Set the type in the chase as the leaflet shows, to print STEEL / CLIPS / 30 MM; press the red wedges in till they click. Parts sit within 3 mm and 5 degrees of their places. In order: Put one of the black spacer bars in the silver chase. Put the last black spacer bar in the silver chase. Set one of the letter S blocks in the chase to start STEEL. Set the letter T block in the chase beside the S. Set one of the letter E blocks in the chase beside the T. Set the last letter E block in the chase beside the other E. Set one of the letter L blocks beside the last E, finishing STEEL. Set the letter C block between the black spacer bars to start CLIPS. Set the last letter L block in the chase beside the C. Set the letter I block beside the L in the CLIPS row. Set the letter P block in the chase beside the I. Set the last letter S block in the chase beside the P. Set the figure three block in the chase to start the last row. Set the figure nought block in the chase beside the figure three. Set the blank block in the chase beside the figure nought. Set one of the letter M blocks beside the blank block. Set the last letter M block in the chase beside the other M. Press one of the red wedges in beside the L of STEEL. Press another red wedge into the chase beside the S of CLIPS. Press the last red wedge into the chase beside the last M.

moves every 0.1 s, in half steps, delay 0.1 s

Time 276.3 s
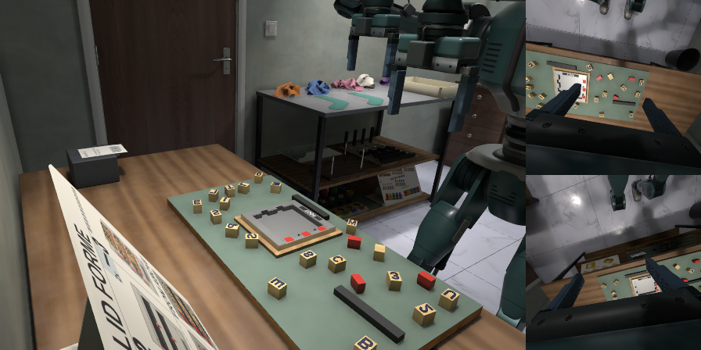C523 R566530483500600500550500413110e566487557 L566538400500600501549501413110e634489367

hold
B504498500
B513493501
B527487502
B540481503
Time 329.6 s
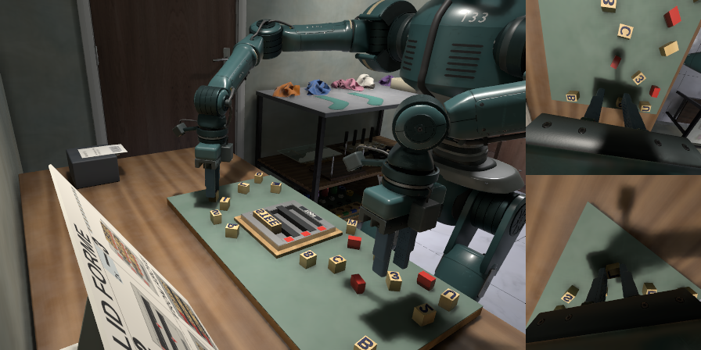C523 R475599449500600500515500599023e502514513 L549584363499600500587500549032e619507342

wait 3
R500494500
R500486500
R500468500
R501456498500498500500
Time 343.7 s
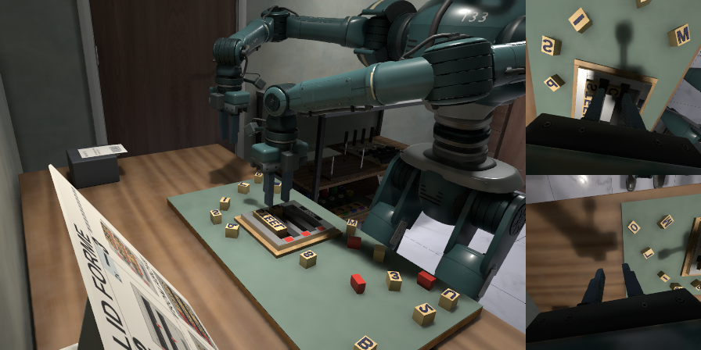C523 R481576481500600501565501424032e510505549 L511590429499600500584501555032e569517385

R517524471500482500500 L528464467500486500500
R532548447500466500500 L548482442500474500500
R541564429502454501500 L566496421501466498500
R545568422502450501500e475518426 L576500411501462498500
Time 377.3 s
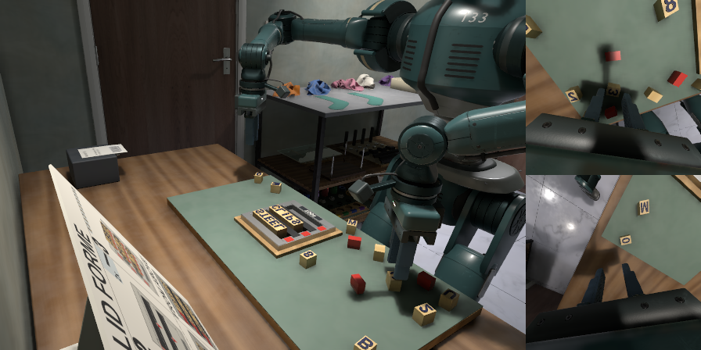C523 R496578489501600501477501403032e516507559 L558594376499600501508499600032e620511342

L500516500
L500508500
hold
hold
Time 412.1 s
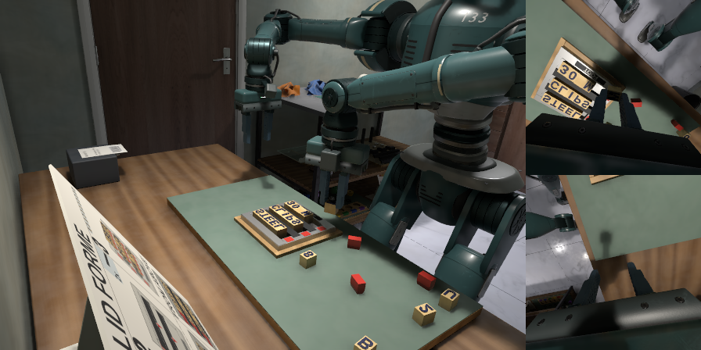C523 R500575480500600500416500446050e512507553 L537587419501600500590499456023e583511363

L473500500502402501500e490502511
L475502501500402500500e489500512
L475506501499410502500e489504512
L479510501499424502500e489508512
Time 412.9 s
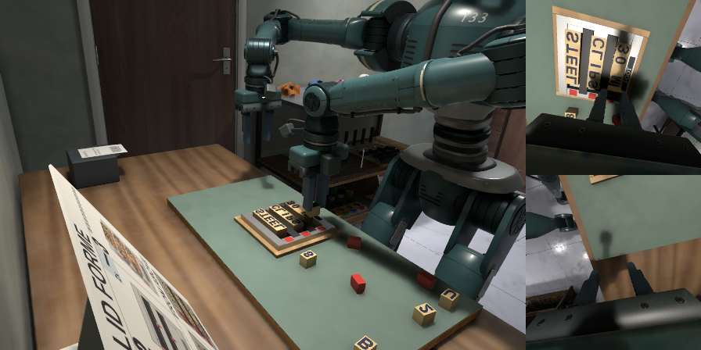C523 R500575480501600500416501446050e512507553 L529589419500600501584499554023e580513367

hold
L500500500500500500500
L500500500
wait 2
L500504500
L500508500502500501500
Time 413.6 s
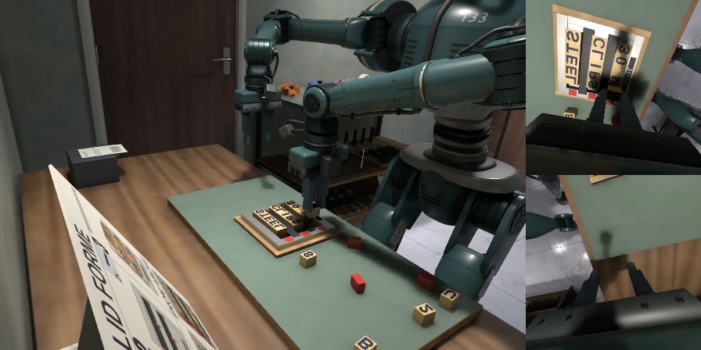C523 R500575480501600500416500446050e512507553 L529589419500600501584499554023e580513367

L500514500
L500516500
L500516500
L500514500
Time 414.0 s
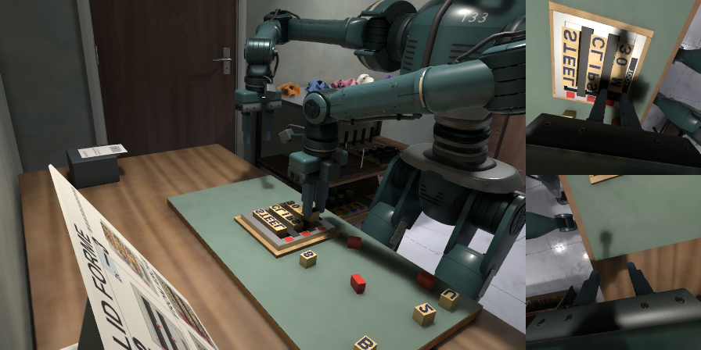C523 R500575480501600500416501446050e512507553 L529592419500600502584499554023e580515367

L499512502
L499512502
L499510502
L499510502
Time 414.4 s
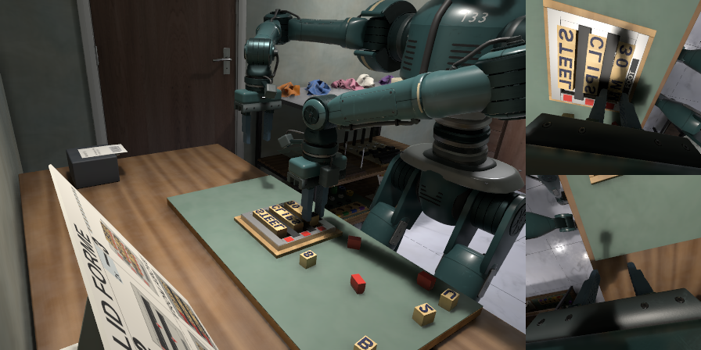C523 R500575480501600500416500446050e512507553 L529595420500600502584499554023e579516368

L500506500
L500504500
L500502500
hold
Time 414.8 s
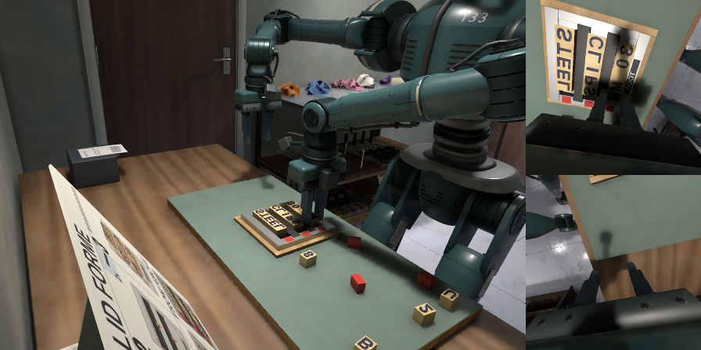C523 R500575480501600500416500446050e512507553 L529596420500600502584499554023e579517368

hold
L500500500500500500510
L500500500500500500509
hold
hold
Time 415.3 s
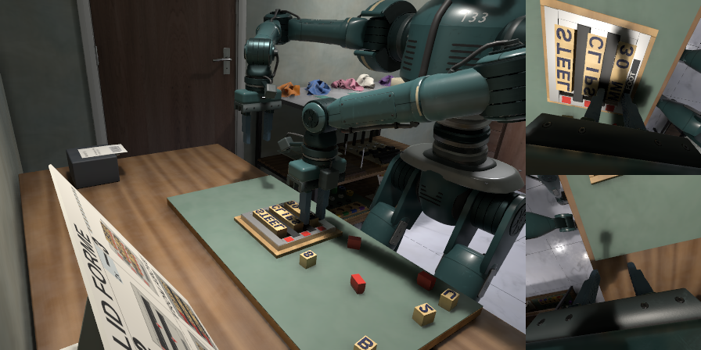C523 R500575480501600500416500446050e512507553 L529596420500600502584499554032e579517368

L500496500
L500490500
L500480500
L501468498500502500500
L509466491500512500500
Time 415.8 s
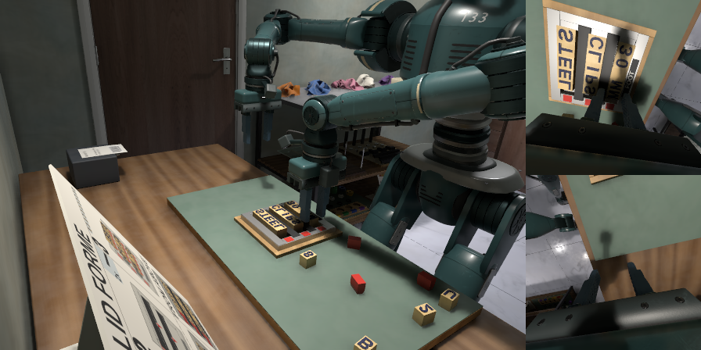C523 R500575480501600500416501446050e512507553 L529594420500600502584499554032e580516368

L524478479500530500500
L541494460498552499500
L558506445498576499500
L563512440498584499500
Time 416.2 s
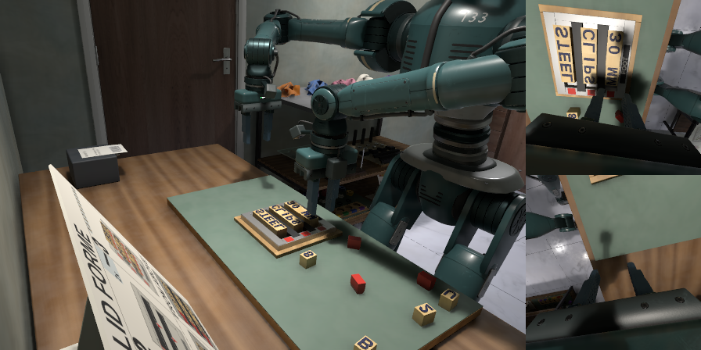C523 R500575480501600500416500446050e512507553 L533589415500600501593500536032e584513363

L561512444500580500500
L546510459500560500500
L526506475500536500500
L513502489498518499500
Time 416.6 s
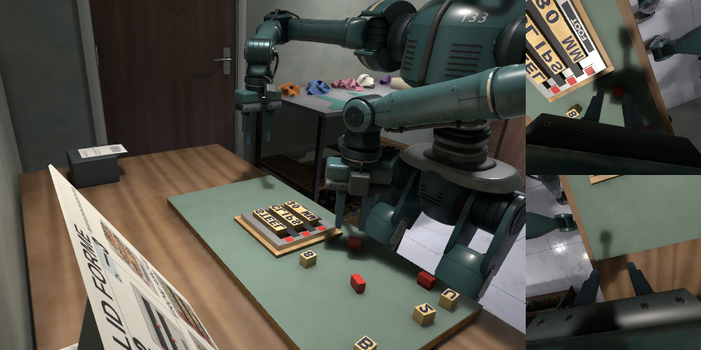C523 R500575480501600500416500446050e512507553 L545591404499600501599501483032e595512353

L505500496
hold
hold
hold
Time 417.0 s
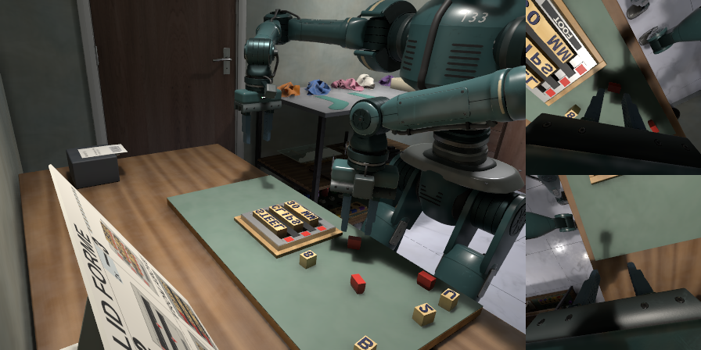C523 R500575480501600500416501446050e512507553 L547592403500600500597500475032e597512352

hold
L500506500
L500512500
L502520501
L502524501
L503522499
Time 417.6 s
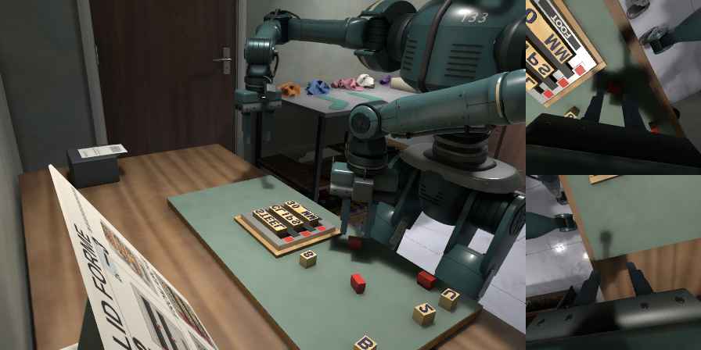C523 R500575480501600500416500446050e512507553 L547594403500600500597500475032e597513352

L501516498e496502503
L498508499
hold
hold
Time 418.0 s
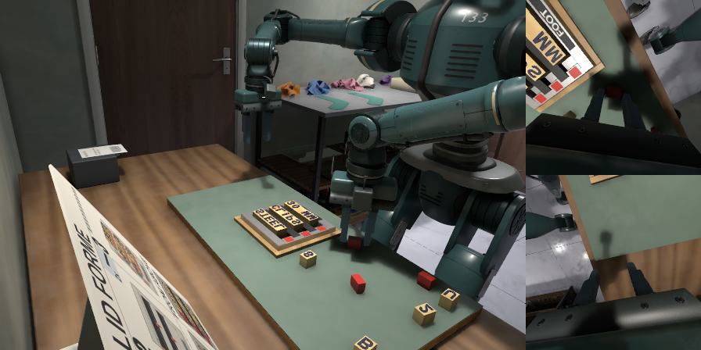C523 R500575480501600500416500446050e512507553 L547598403500600500597500475032e596514353

L500500500500500500482
hold
hold
hold
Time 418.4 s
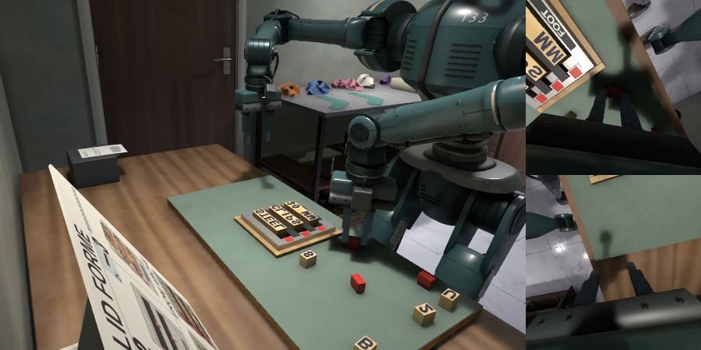C523 R500575480501600500416500446050e512507553 L547597403500600500597500475023e596514353

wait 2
L500494500
L500486500
L500468500
L497456501
